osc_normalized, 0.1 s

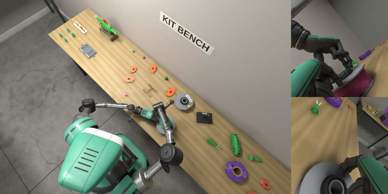R 494 -124 69, 0 0 -100, -21 -98 0, 66, tips 14 6 124, 24 86 125, 6 87 125, -10 42 57, -22 40 52. L 463 -49 41, 27 -71 -65, -23 61 -76, 12, tips 15 -28 124, 15 -66 125, 6 -44 74, -10 -40 66, -22 -39 59. Base. Camera 235 -178 1228, 25 26 -93, 70 -72 -1

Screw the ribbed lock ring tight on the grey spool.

[-0.002, 0.001, 0.002, 0.008, 0.012, 0.310, -0.39, 0.000, 0.000, 0.000, 0.000, 0.000, 0.000, 0.000, 0.000, 0.000, 0.000, -0.015, 0.007, 0.000, 0.000, 0.000, 0.000, 0.000, 0.000, 0.000, 0.000, 0.000, 1.00, 0.000, 0.000, 0.000, 0.000, 0.000, 0.000, 0.000, 0.000, 0.000, 0.000, 0.000, 0.000, 0.000, 0.000, 0.000, 0.000, 0.000, 0.000]
